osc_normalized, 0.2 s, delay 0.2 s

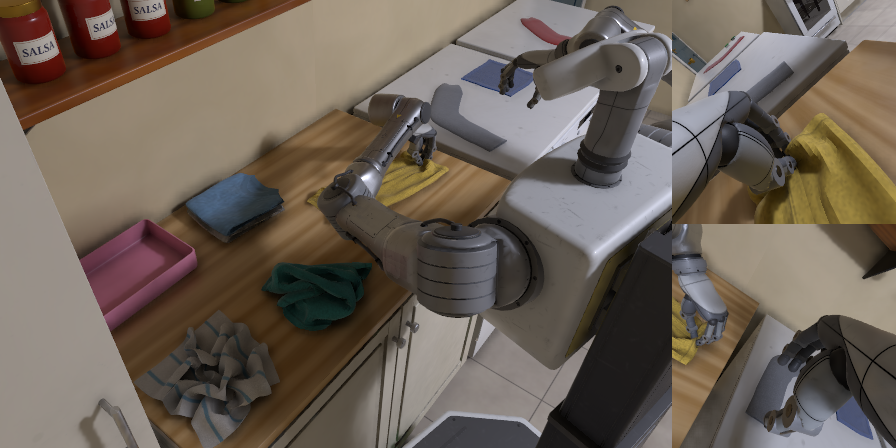R 481 -452 204, 17 1 -99, 98 9 17, 59, tips 12 13 134, 25 88 135, 6 89 136, -12 89 131. L 613 -269 16, 0 -7 -100, -2 100 -8, 0, tips 18 -47 131, 24 -62 135, 6 -63 134, -11 -60 131. Base. Camera -223 695 915, 58 -47 -67, -63 -78 0

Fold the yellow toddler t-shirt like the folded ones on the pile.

[0.000, 0.000, 0.000, 0.000, 0.000, 0.000, -0.14, 0.000, 0.000, 0.000, 0.000, 0.000, 0.000, 0.000, 0.000, 0.000, 0.000, 0.000, 0.000, -0.001, 0.004, 0.041, 0.000, 0.000, 0.000, 1.00, 0.000, -0.006, 0.000, -0.002, 0.010, -0.003, 0.000, 0.000, 0.000, 0.000, 0.000, 0.000, 0.000, 0.000, 0.000]
